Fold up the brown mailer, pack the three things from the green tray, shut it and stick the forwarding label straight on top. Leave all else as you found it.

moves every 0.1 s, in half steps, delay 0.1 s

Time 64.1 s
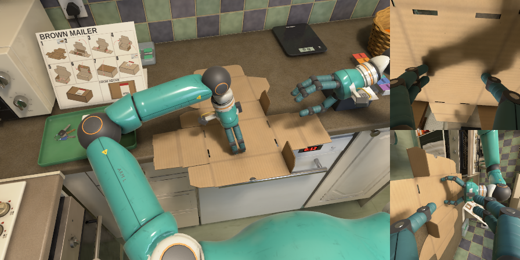C552 R557623369412544485456410493066t500458646i512541647m488541647e661595327 L520659369526597502485502599096t500557646i512444646m488444647e438610337

R405508488
R415522489
R431530490
R447530493 Lt500496501
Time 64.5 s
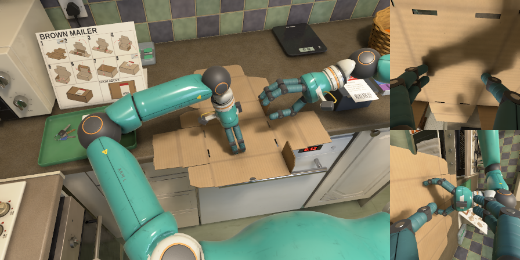C552 R537625366412544485456410493066t500458646i512541647m488541647e651591337 L520659369526596501485503599096t500557645i512444646m488444647e438610337

R472520498
R494504500502500500500
R508474504510490495500
R514450507518478493500e488472493
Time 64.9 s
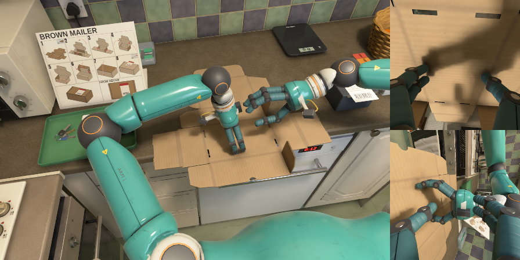C552 R532627365412545485456411491066t500458646i512541647m488541647e649590339 L520659369526597501485502599096t500557645i512444646m488444647e438610337

R516440507523472491500e484470495
R516438507525472488500
R516438507523472489500
R514438507523472489500
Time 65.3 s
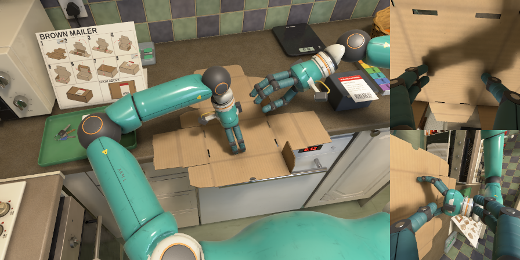C552 R536614365420555477454418466066t500458646i512541647m488541647e645584338 L520659369526596501485502599096t500557645i512444646m488444647e438610337

R514440507523472491500
R510446507521474491500 L500514500
R500466506519476491500e469490516 L500490500i500506502e502488498
R492488506518480493500 L500466500
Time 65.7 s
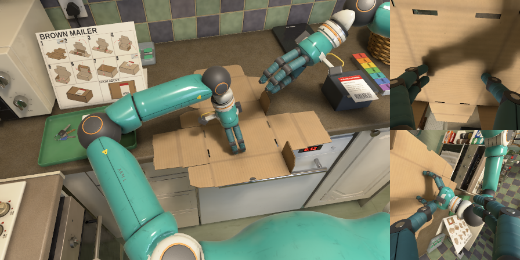C552 R539601366430565472457429443066t500458646i512541647m488541647e638580341 L520658369526597501485503599095t500557646i512445647m488444647e438609336

R492498504510488495500 L500466502t500499500i500499500
L500486500t500503499i500496499
R500500500 Li500495499
Li500497499
